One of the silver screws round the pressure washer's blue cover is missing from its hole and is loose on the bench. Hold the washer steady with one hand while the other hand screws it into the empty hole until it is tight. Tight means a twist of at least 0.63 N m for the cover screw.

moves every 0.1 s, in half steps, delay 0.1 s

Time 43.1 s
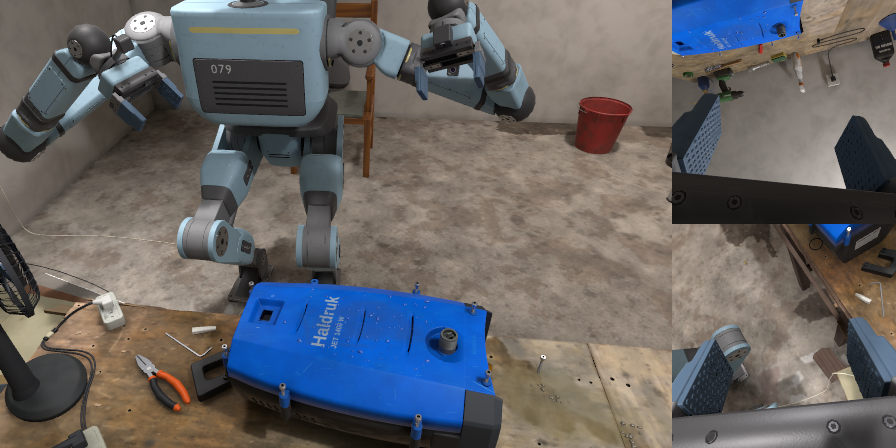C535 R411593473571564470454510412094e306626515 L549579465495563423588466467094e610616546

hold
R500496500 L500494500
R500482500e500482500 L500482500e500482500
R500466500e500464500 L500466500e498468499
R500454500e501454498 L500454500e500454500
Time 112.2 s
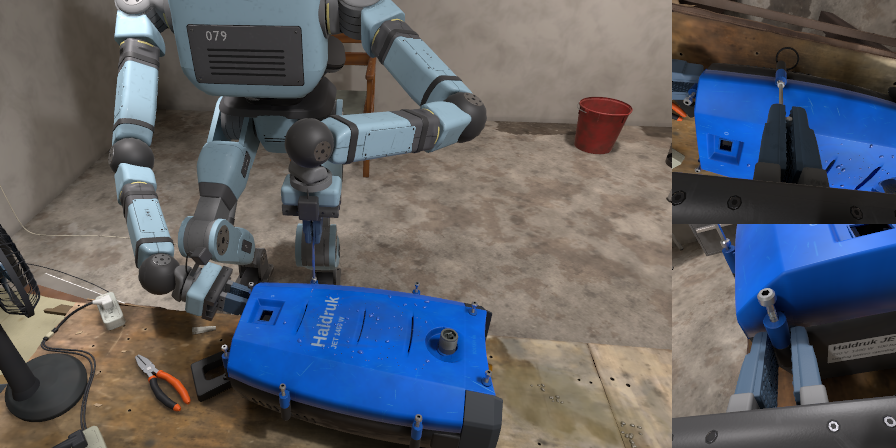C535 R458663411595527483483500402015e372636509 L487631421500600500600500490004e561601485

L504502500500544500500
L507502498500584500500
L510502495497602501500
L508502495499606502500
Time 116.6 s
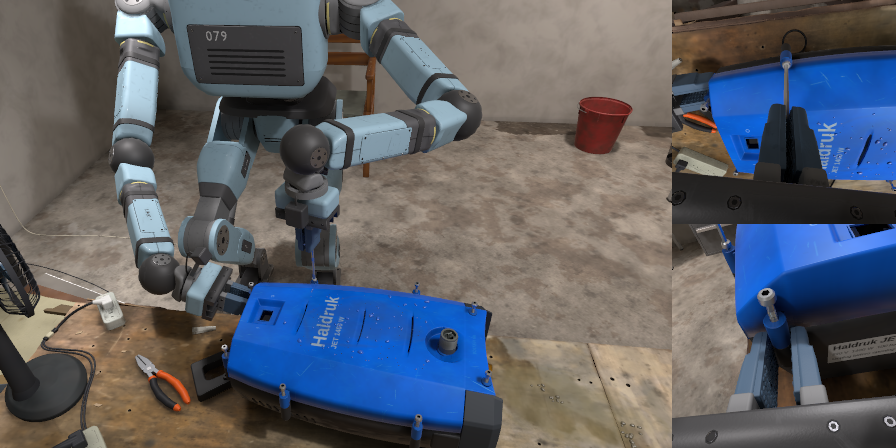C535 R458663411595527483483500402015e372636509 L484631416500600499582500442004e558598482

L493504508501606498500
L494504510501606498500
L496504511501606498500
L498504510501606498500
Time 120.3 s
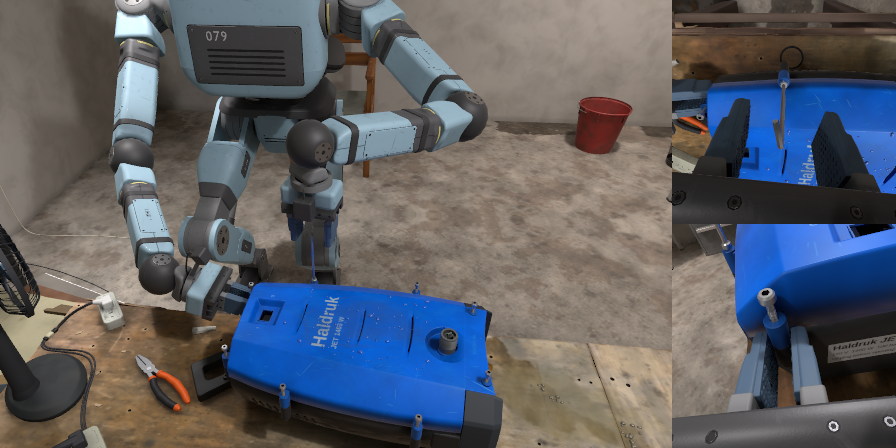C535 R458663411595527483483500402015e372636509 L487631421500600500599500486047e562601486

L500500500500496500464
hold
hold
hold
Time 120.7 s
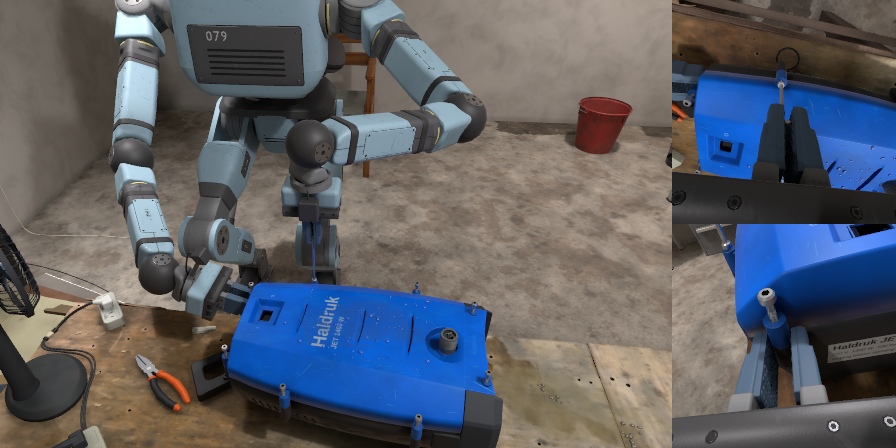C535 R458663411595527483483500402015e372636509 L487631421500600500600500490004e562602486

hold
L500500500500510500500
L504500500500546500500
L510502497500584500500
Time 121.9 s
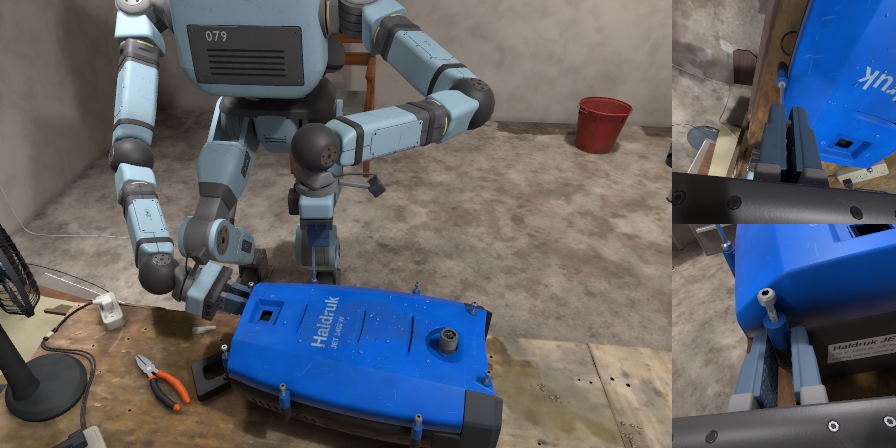C535 R458663411595527483483500402015e372636509 L489631418500600499478500402004e564593484

L495502492502606501500
L495502492502606501500
L492502493502606501500
L491502496502606501500
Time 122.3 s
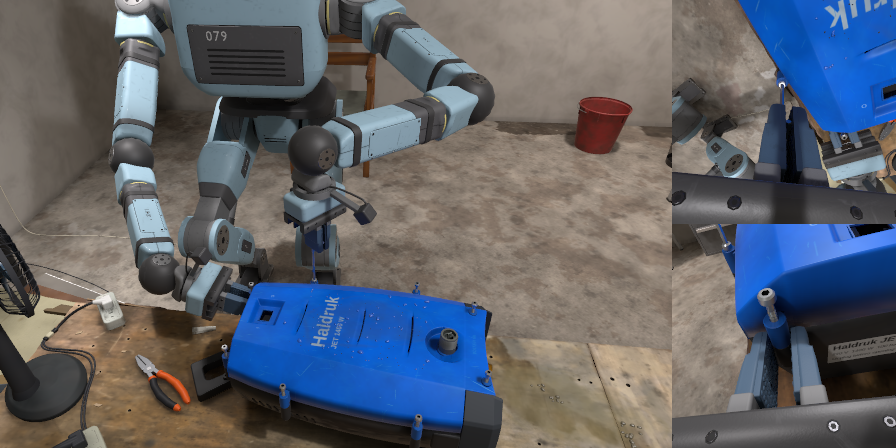C535 R458663411595527483483500402015e372636509 L488631415500600500416500447004e563590482

L490502498502606501500
L492502499502598501520
L494502500503562499500
L497502501503524499500
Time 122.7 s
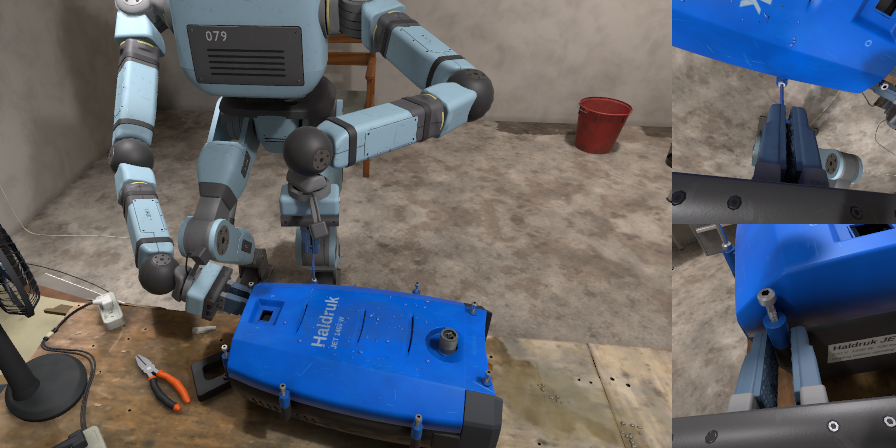C535 R458663411595527483483500402015e372636509 L486632415500600499400500508014e562588481

L500500500
L502498501500494500529
L500498500500450500500
L500500500500406500500
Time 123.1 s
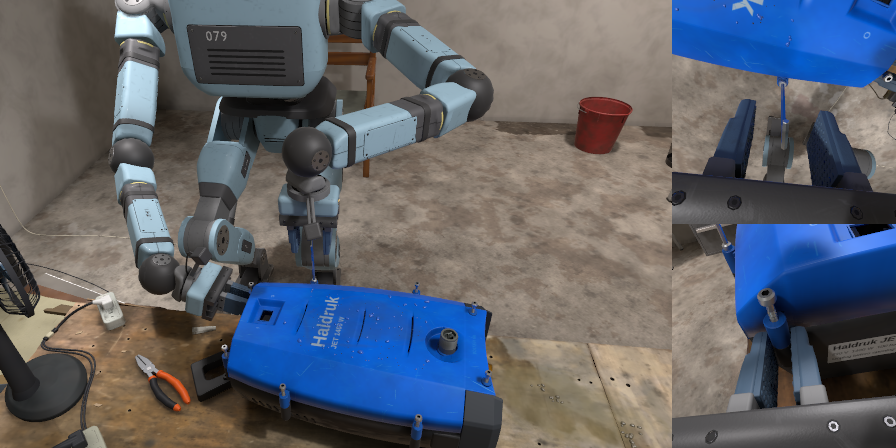C535 R458663411595527483483500402015e372636509 L486632415500600500400500494053e561588481

L500500500500388500500
L500500500500384500500
L500500500500382500500
L500500500500382500500e494524504
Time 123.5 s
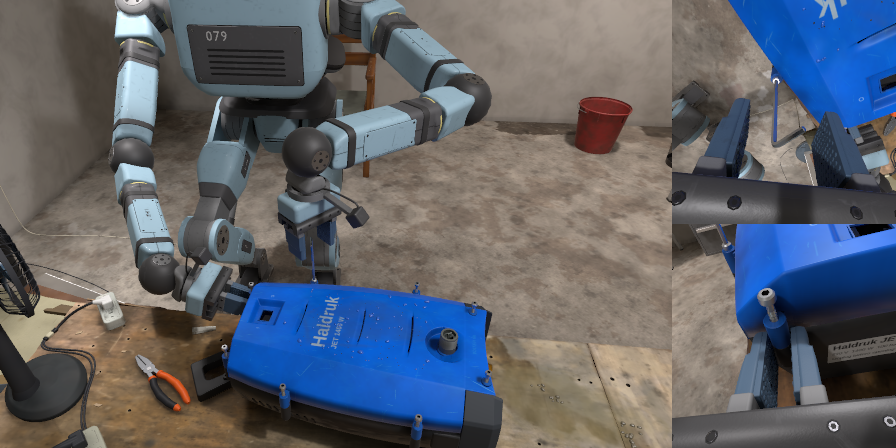C535 R458663411595527483483500402015e372636509 L486632415500600500441500419053e561591481

L500500500500384500500
L500500500500384500500
L500500500500382500500
L500500500498384499500
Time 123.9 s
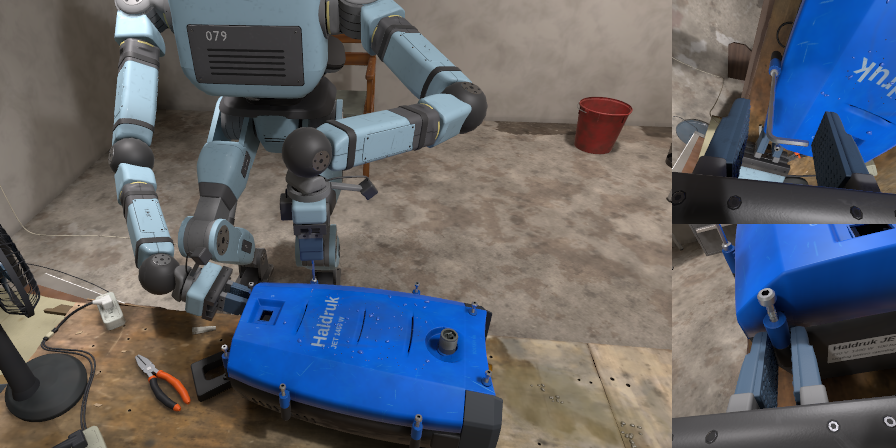C535 R458663411595527483483500402015e372636509 L486631415500600500527500404053e560595482

L500500500500384500500
L500500500500384500500
L500500500500384500500
L497500501500392500460
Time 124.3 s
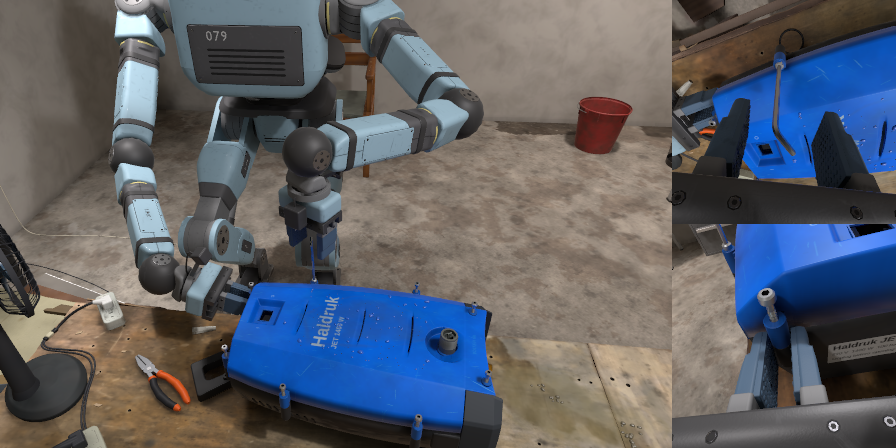C535 R458663411595527483483500402015e372636509 L486631415500600500592500461053e558599483

L500500500500434500460
L500500500500476500460
L500500500500496500460
L500500500500502500480
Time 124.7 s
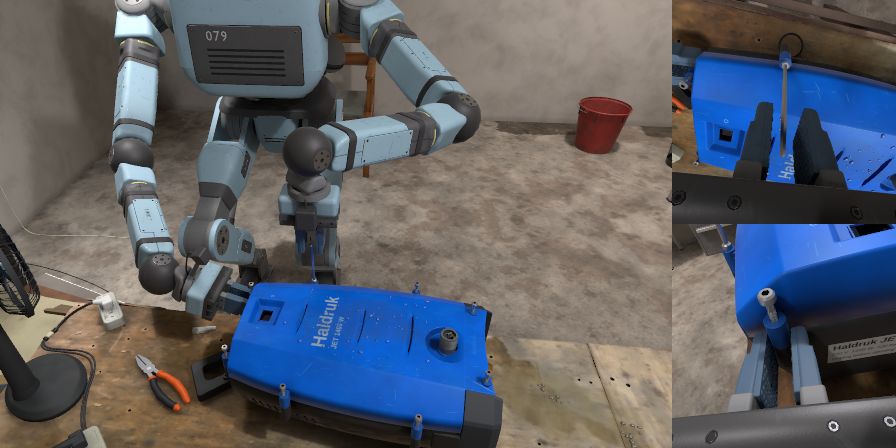C535 R458663411595527483483500402015e372636509 L486631415500600500599500490009e558601483

L500500500
L500500500500506500500
L497502501500530500500
L495502502501558498500
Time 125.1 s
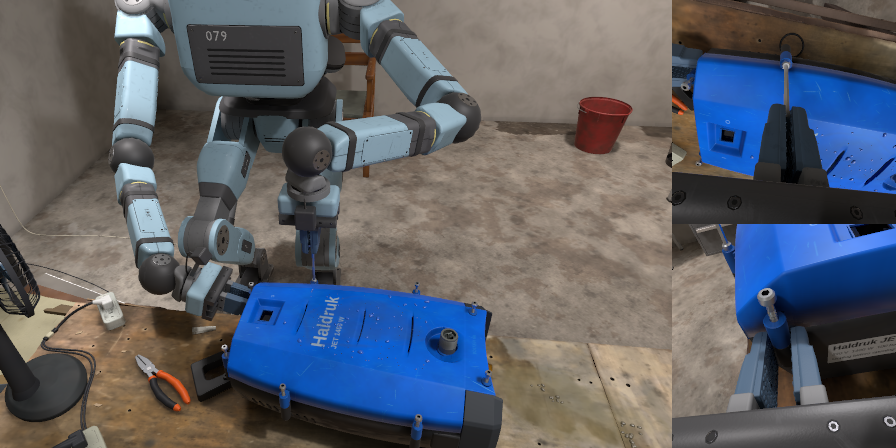C535 R458663411595527483483500402015e372636509 L485631415499600500598501481004e558600483

L493502502501570498500
L495502502500572500500
L494502504500574500500
L494502504501574498500
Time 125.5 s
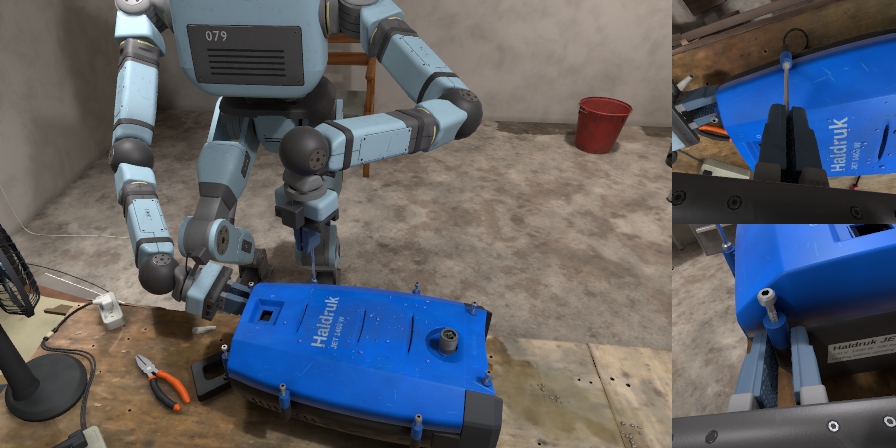C535 R458663411595527483483500402015e372636509 L484631416499600500575500434004e558598482

L496502505501572498500
L495502507500574500500
L497502507500574500500
L497502507501570498500
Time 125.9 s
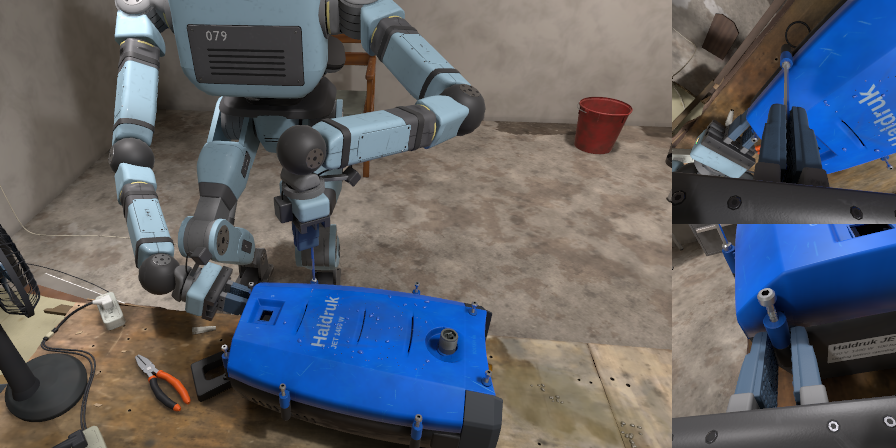C535 R458663411595527483483500402015e372636509 L483631417499600500532500405004e559595482

L499502504501546498500
hold
hold
L499502502498512499500
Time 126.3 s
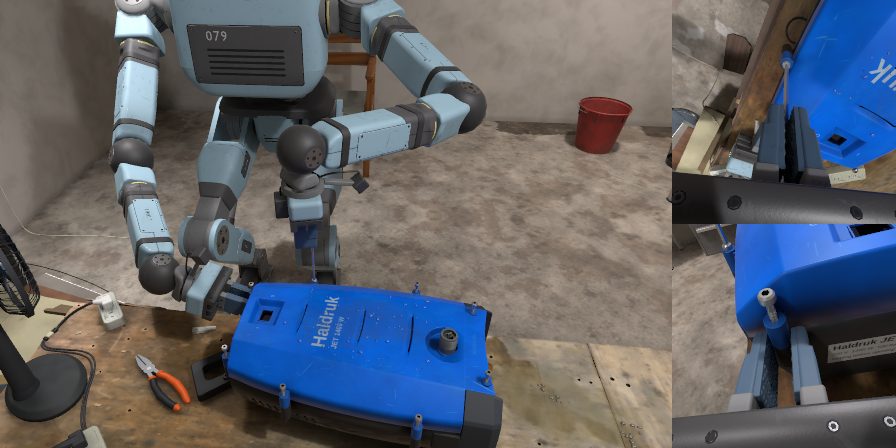C535 R458663411595527483483500402015e372636509 L483631418499600501515501401005e559595482

L499502502498514499500
L499502502499512497500
hold
hold
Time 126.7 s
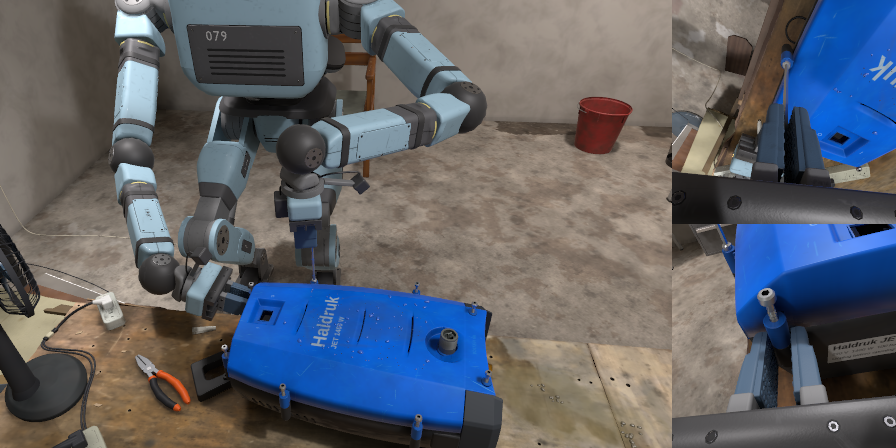C535 R458663411595527483483500402015e372636509 L483631418499600501512501401006e560594482

L500502500498496499500
L501502498498484499500
L499502497499478497500
L499504497499476497500
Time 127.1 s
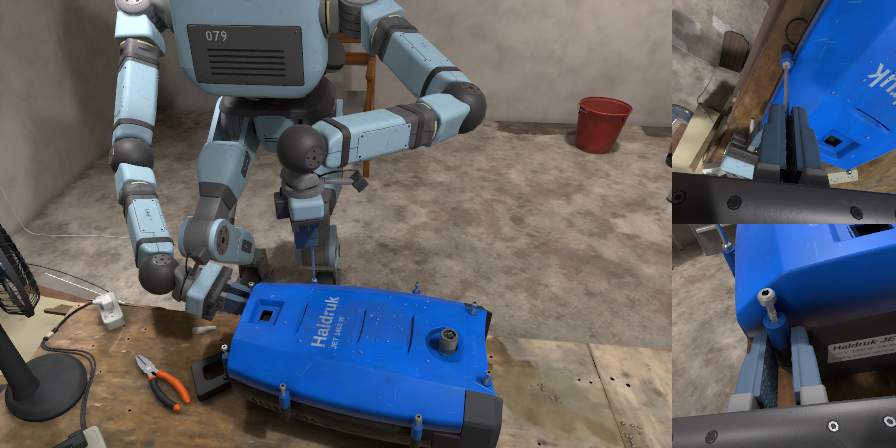C535 R458663411595527483483500402015e372636509 L483631418500600501525500403004e559595482

L501502496498476499500
L501502496500476500500
L501498498500484500500
L500494500
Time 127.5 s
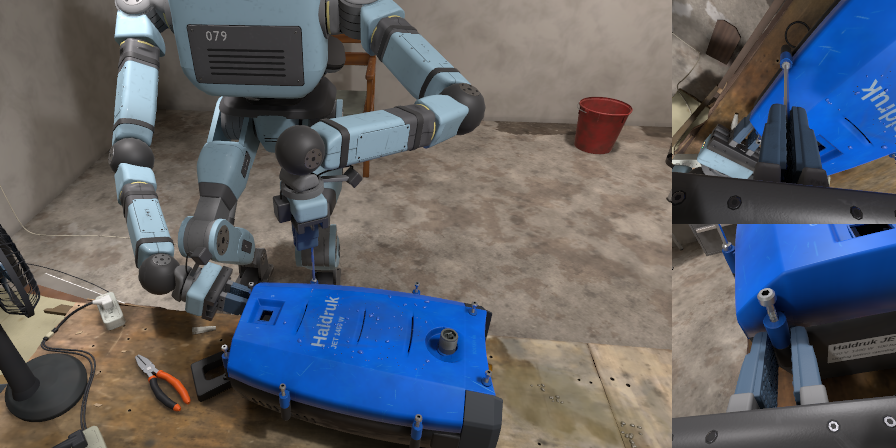C535 R458663411595527483483500402015e372636509 L483632417500600500540500408004e559595482

L500486500
L500482500
L500488500
hold
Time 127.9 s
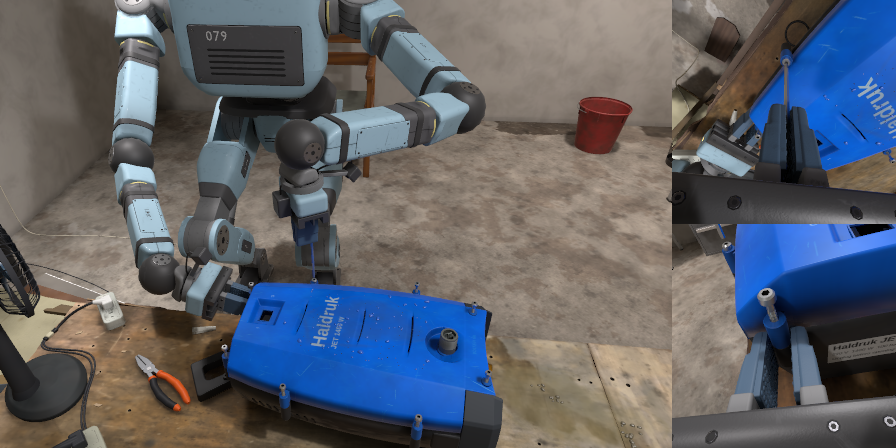C535 R458663411595527483483500402015e372636509 L483629417500600500541500409004e559594481

hold
R500500500500500500513 L500482500
L500466500499504502500
R496498500 L497470501502526507500e504496501
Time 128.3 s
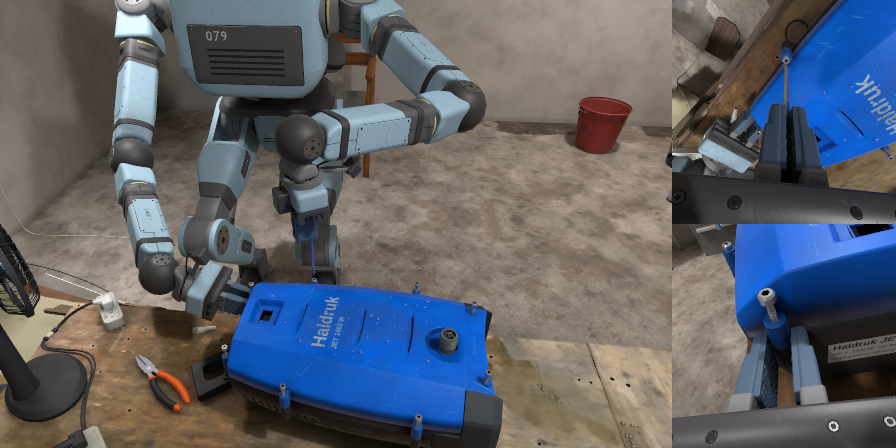C535 R458663411595527483483500402015e372636509 L483625417500600500540500408004e559593481

R489496502 L497482503503548514500
R474492505 L496486505502560516500
R458484509 L495482507500564517500
R449472516499500502500 L492482510497564518500
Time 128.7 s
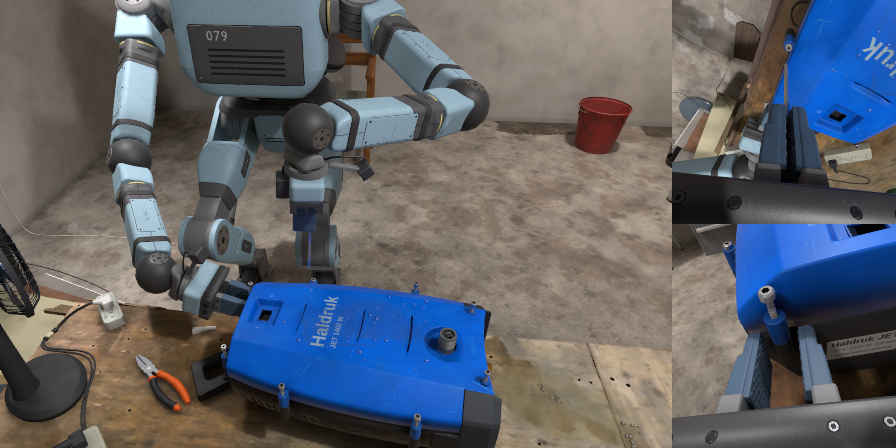C535 R453661412595527483482500402028e367637510 L482621418489599504497503400004e561592482

R458466520500502504500 L494486510495562519500
R472454523503502510500 L494490510492562520500
R486446529504504512500 L493490512492562520500
R501442530505506515500e451490498 L492490514489562522500
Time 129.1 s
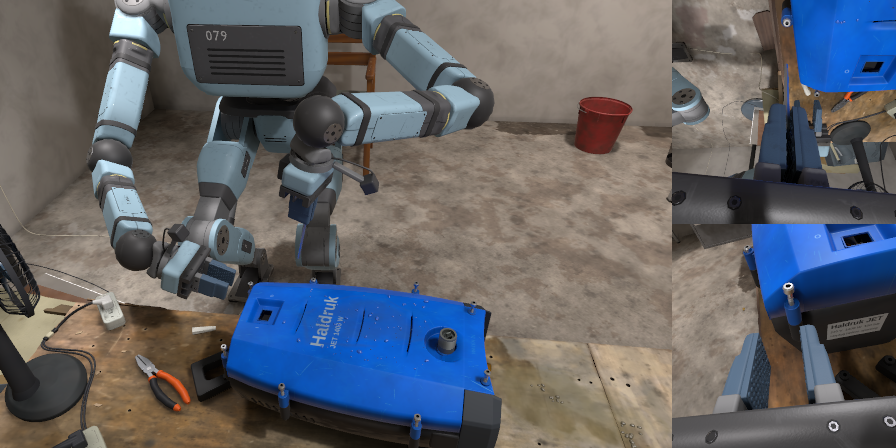C535 R446651418592534481480500402028e353638513 L481618421476597507451494413004e564593484

R511442532504504517500e462482492 L492492516488562521500
R516442530504504517500 L492496516485560522500
R516444530505504515500 L492498516484560524500
R514444529505504515500 L491500518482560523500
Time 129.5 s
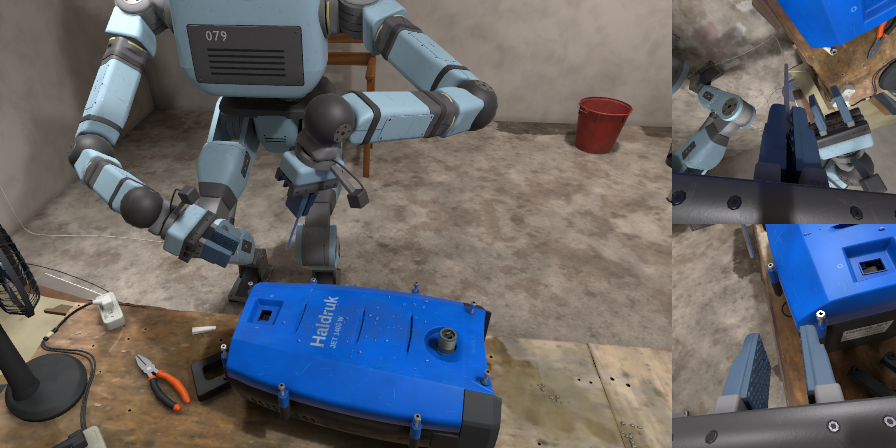C535 R449638425586546479476501403028e346633510 L479617424464593510420475446004e567596486

R516444530502506516500 L492500516480558522500
R519446529502506516500 L492500516478558524500
R522450526503504514500 L491500518477556525500
R528466517503502508500 L492502516475554525500
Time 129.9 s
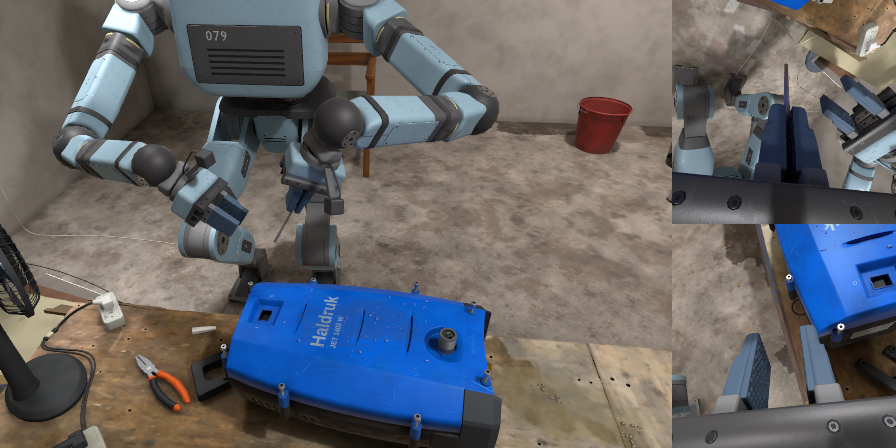C535 R453626431579556477472499404028e343625505 L477617428452587514412453490004e569600489

R532484511 L493502512476548523500
R525496503 L494500509483536517500
R513502499 L497500507487522510500
R506504500 L497500503493510506500
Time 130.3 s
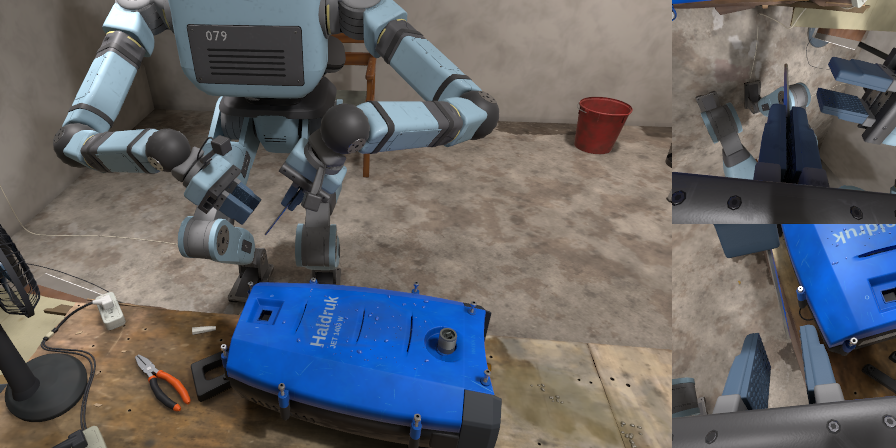C535 R459624432579557477472500404028e346624503 L475617430446582516421443522004e570603491

R502502501 L500500500
L500500500
hold
R501500498500500500493
R508506497
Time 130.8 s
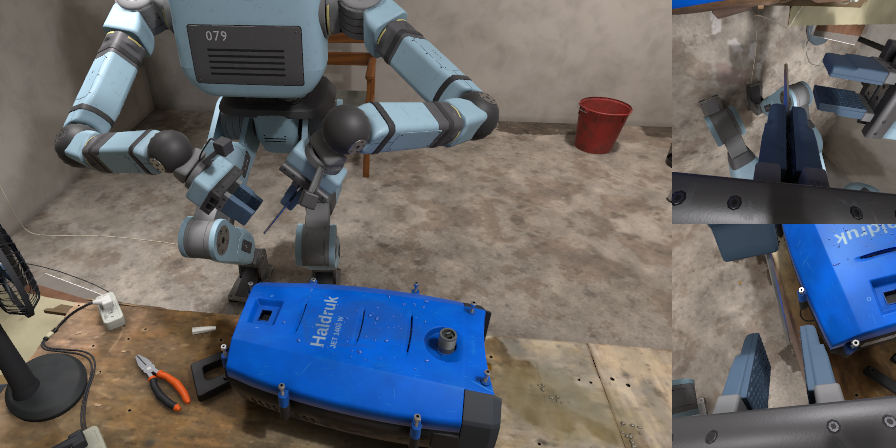C535 R459625432579557477472500404028e347624503 L475617430445582516422442523004e570603492

R515510495
R522516494
R526518493
R524518494
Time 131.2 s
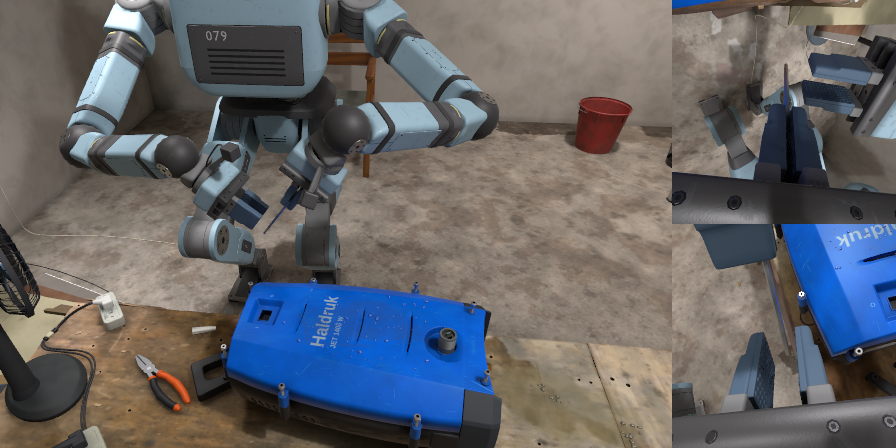C535 R463628431579557477472500404021e351625502 L475617430445582516422443523004e570603492

R519514495
R514510497
R510506497
hold
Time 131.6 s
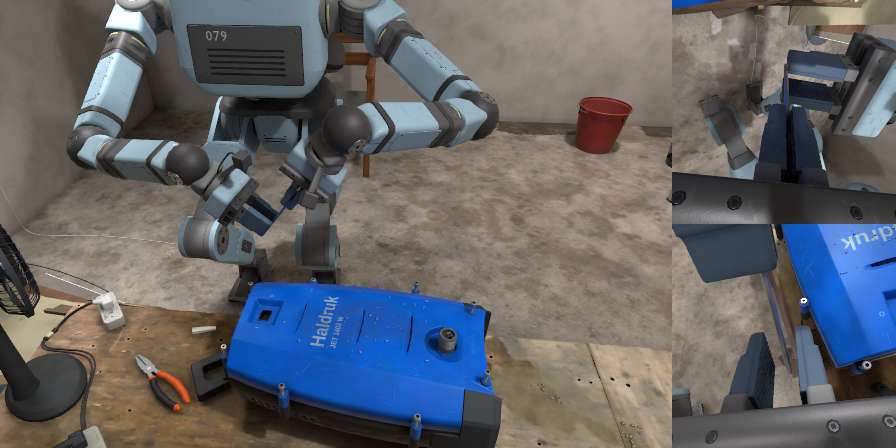C535 R467630430579557477472500404021e354625502 L475617430445582516422442523004e570603492

hold
R500500500500500500479
hold
hold
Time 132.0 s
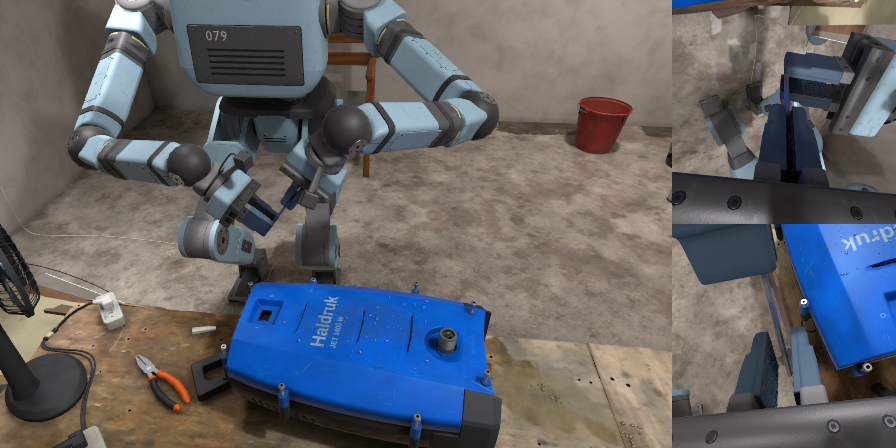C535 R467630430579557477472500404004e354625502 L475617430445582517422442523004e570603492

hold
hold
hold
L500500500500500500525
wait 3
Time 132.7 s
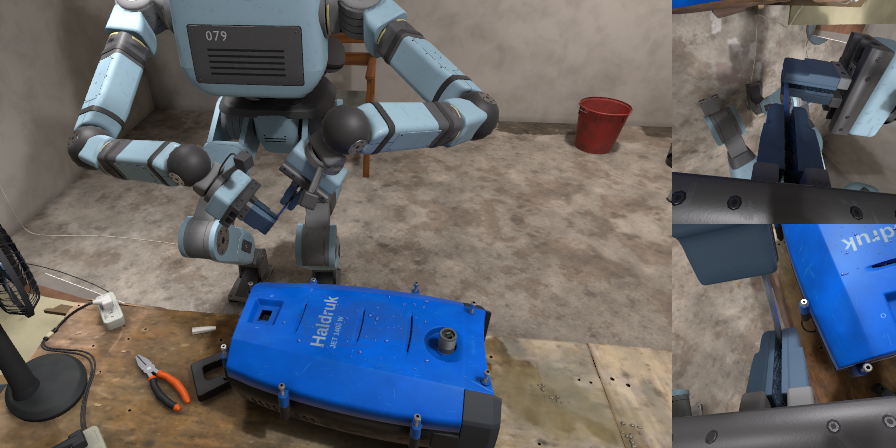C535 R467630430579557477472500404003e354625502 L475617430445582517422442523026e570603491

hold
hold
L504494500
L510484497
L526470495
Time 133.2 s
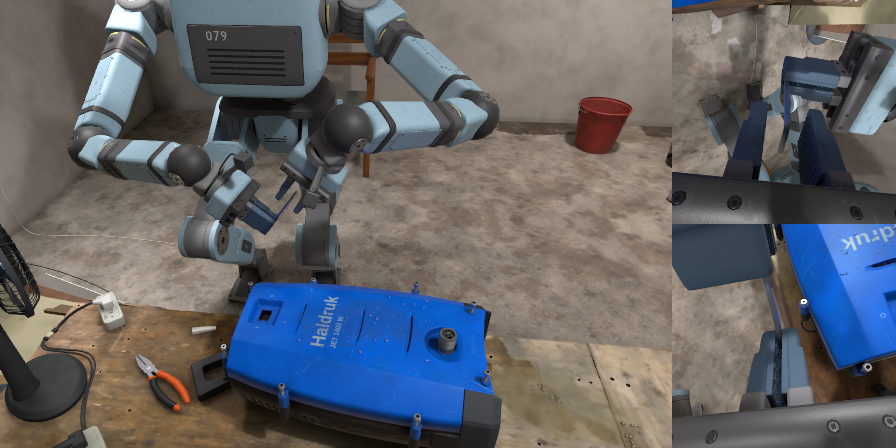C535 R467630430579557477472500404003e354625502 L476616430445582517422442523029e570602492

L547454495
R491496501 L567450498
R476490506 L585458507
R450484508505502510500 L595470516
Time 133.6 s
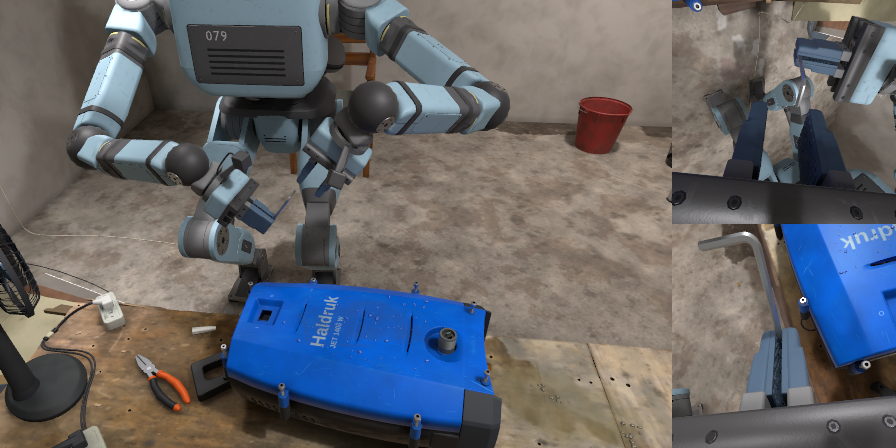C535 R464629430579557477472500404003e352625502 L491606430445582516422442523029e578597496

R416482512514506525500e442470495 L600476518
R397502499521508534500e443462491 L596480518
R400540476523510539500e462462487 L588482517
R408572460524512544500e485466483 L570488512
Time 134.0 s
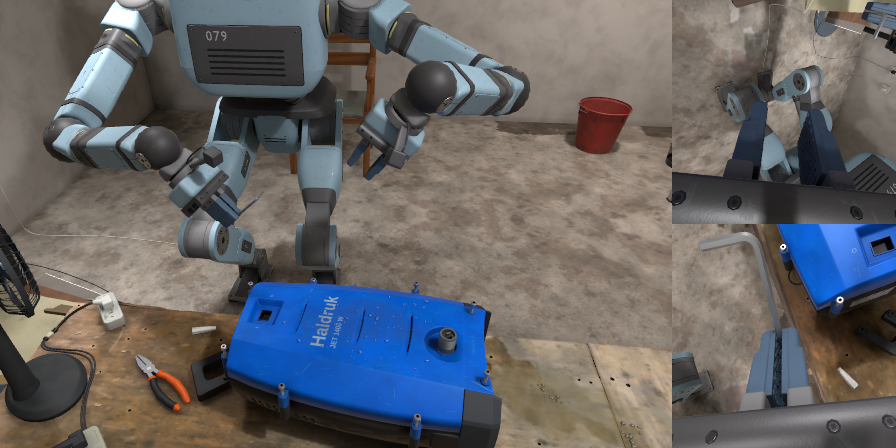C535 R444631429562576482466506406003e341618501 L512601434445582516422442523029e590593506

R414586451523514545500 L548492508
R420590447521516545500 L526496506
R426590452518516541500
R435590457516514541500
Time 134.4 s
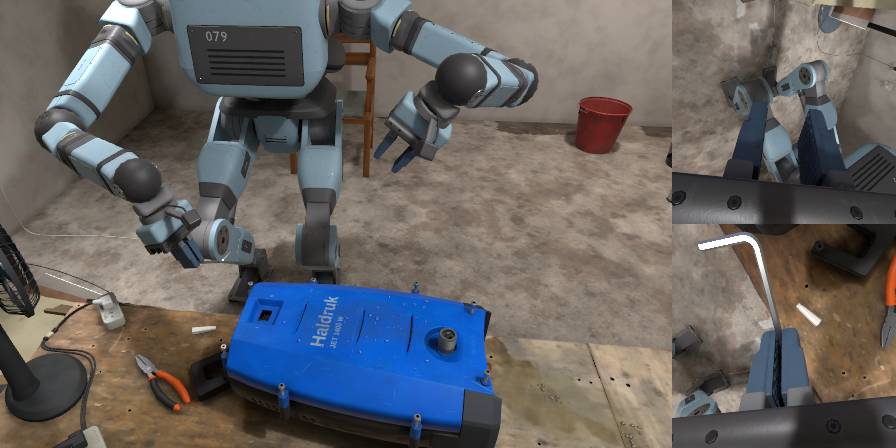C535 R426651419532594491453507412003e344612496 L519600436445582516422442523029e594591510

R445590466514514540500
R460588476511512537500
R472582485509510531500 L500500500
R482572491505508521500
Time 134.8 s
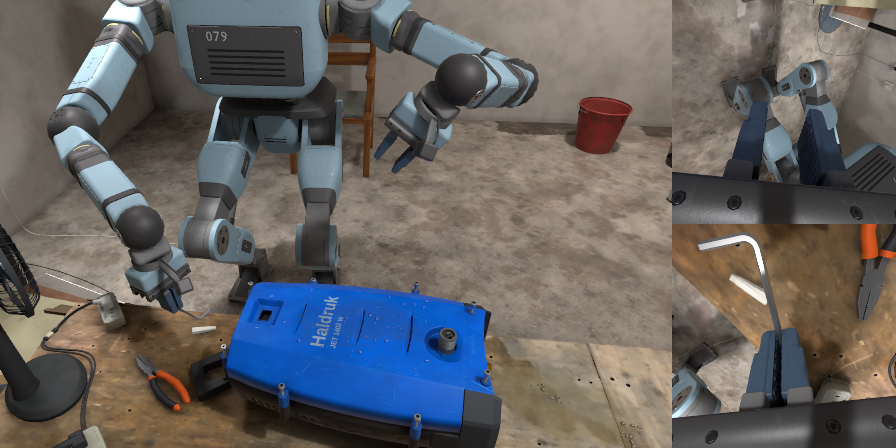C535 R416670413504600499444502417003e355610493 L519600435445582517422443523029e594591510

R491562494501504509500
R497552497
R501542498
R500532500
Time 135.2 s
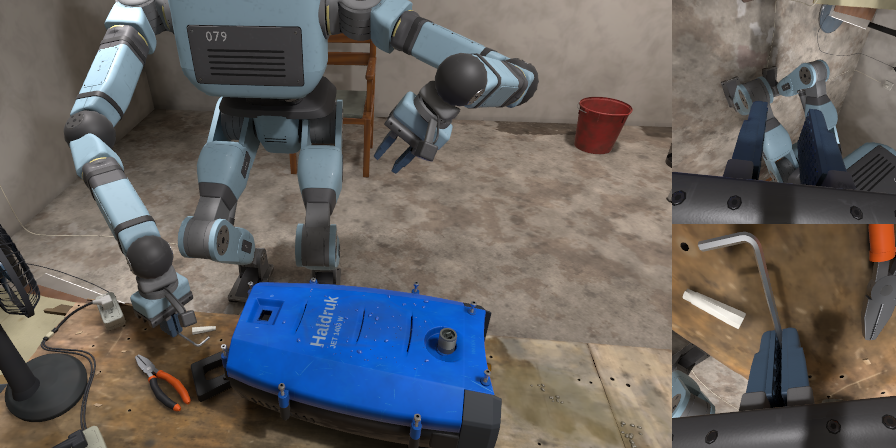C535 R415682412500600500442500418003e362613493 L519600435445582517422443523029e594591510

R500524500
R500518500
R500512500
R500506500
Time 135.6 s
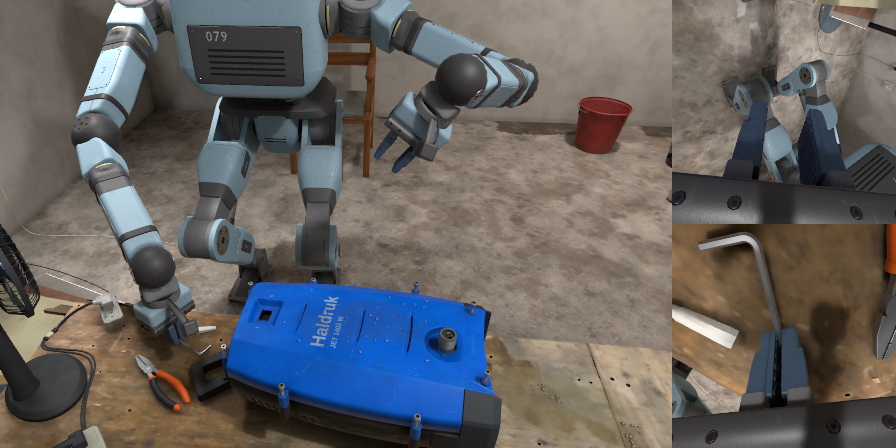C535 R415687412500600500442500418003e364614494 L519600435445582517422442523029e594591510

hold
hold
R500500500500500500525
hold
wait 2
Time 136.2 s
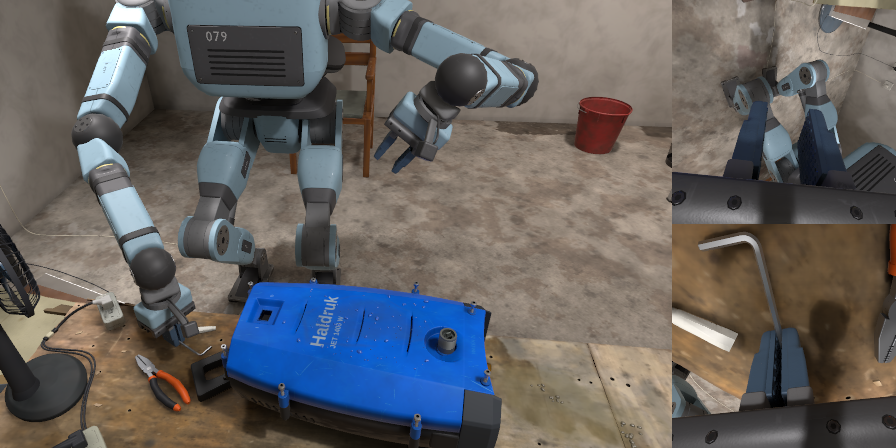C535 R415687412500600500442500418014e364615494 L519600435445582517422442523029e594591510

hold
hold
R500498500
R500484500
R501464503498500499500
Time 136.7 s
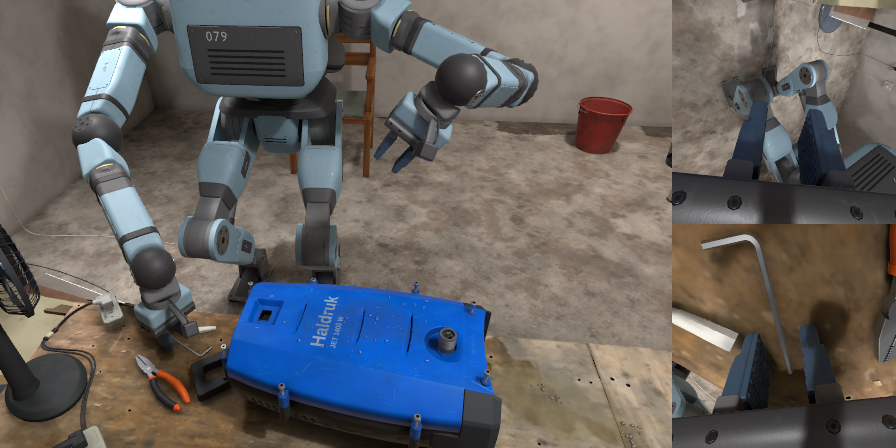C535 R415686412500600500442500418028e363614494 L519600435445582517422442523029e594591510

R505434508492500488500
R508412518484500475500e405504519
R510408534476500463500e386520539
R514416546470500456500
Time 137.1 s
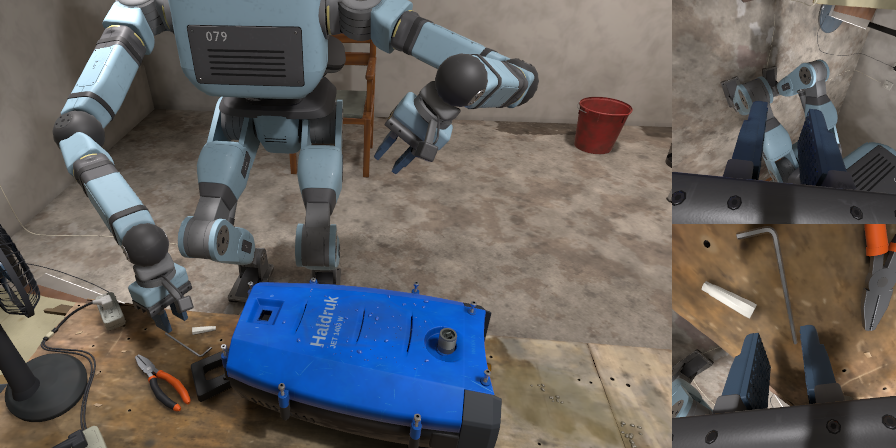C535 R417671415513599491442500418028e344615498 L519600435445582517422442523029e594591510

R510440540475500465500
R506464528483500476500
R505484515
R502496505500500496500 L500500500
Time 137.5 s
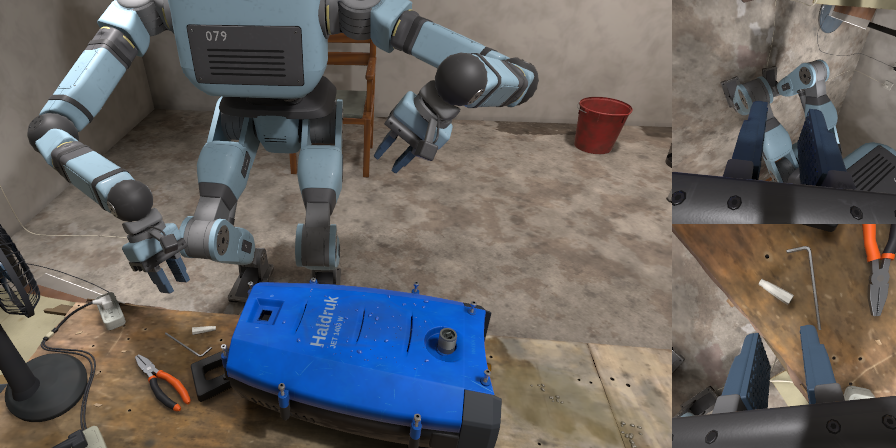C535 R418659423535590475442499418028e331619505 L519600435445582517422442523029e594591510

hold
hold
R500500500
hold
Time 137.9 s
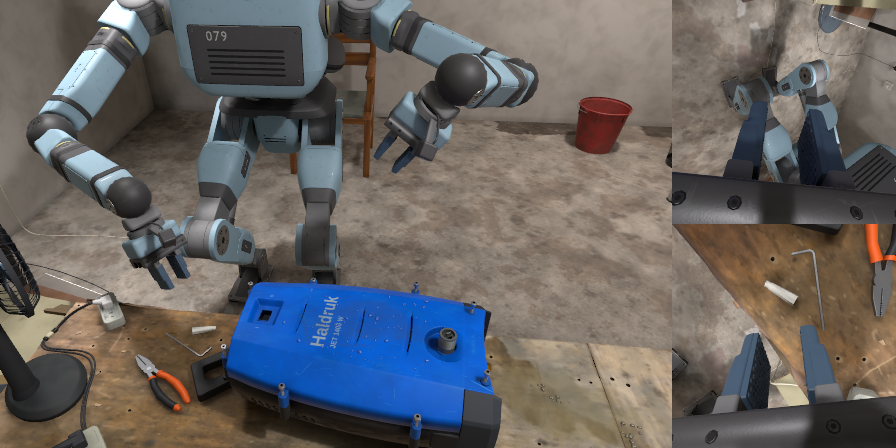C535 R419659423536590475442500418028e331619505 L519600435445582517422442523029e594591510

hold
hold
hold
hold
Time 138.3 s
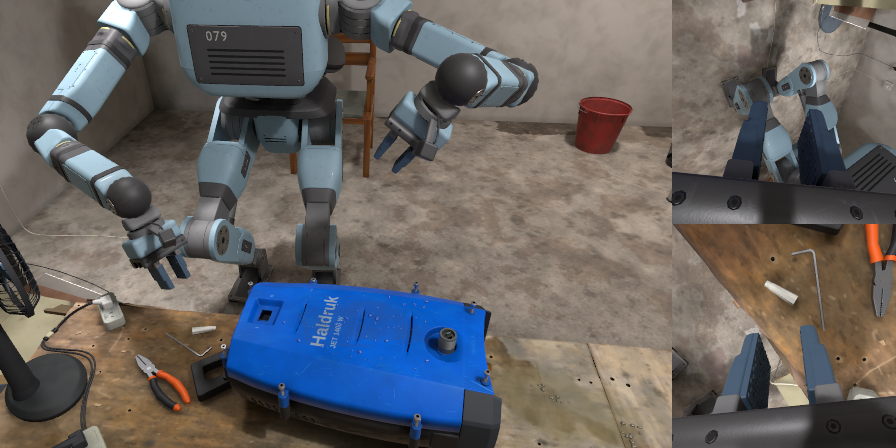C535 R419659423536590475442500418028e331619505 L519600435445582517422442523029e594591510

hold
hold
hold
hold
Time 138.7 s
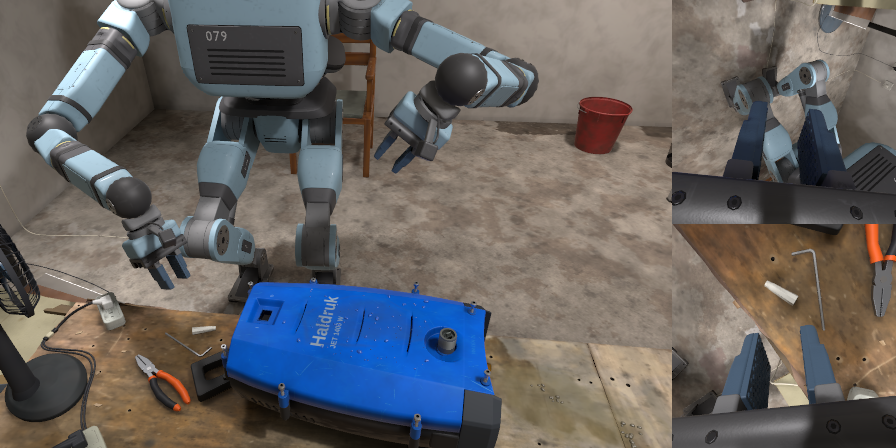C535 R419659423536590475442500418028e331619505 L519600435445582517422442523029e594591510

done
